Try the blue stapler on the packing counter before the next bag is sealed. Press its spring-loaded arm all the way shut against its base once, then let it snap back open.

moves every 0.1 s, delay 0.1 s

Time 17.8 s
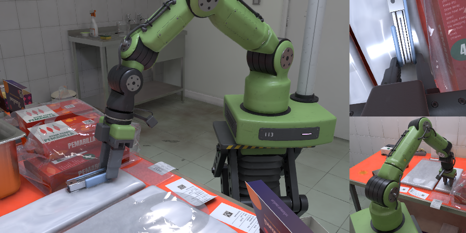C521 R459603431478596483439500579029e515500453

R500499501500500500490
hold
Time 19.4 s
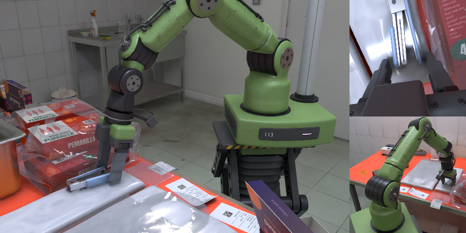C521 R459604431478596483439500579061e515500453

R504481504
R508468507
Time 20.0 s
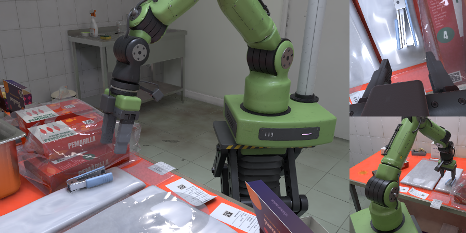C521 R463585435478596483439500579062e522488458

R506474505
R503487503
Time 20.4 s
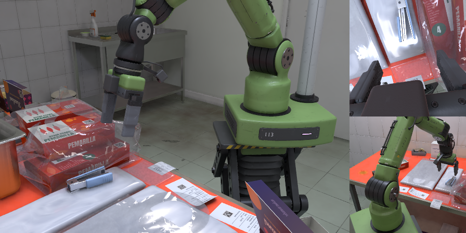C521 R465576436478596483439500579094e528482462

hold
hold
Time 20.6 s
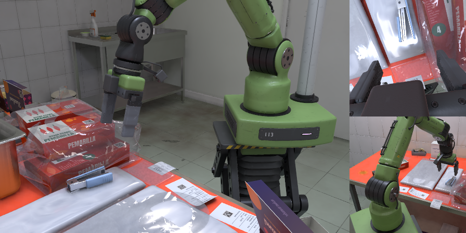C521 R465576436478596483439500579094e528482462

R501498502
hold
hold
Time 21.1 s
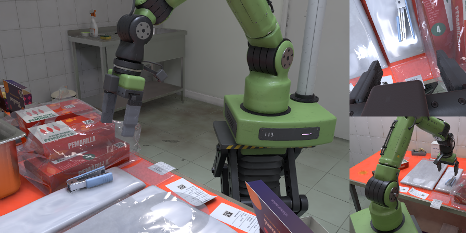C521 R465576436478596483439500579094e528482462

hold
hold
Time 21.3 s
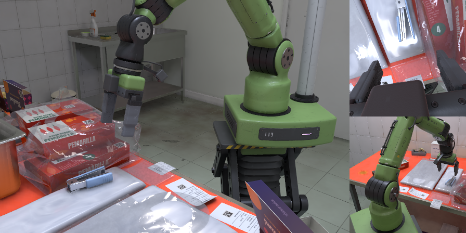C521 R465576436478596483439500579094e528482462

hold
hold
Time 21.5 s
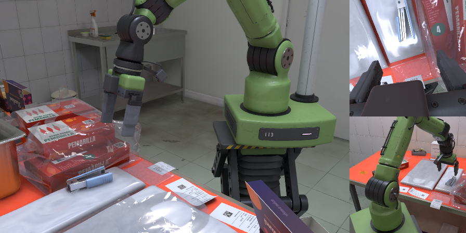C521 R465576436478596483439500579094e528482462

hold
hold
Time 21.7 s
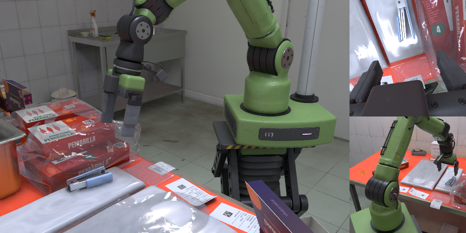C521 R465576436478596483439500579094e528482462

done
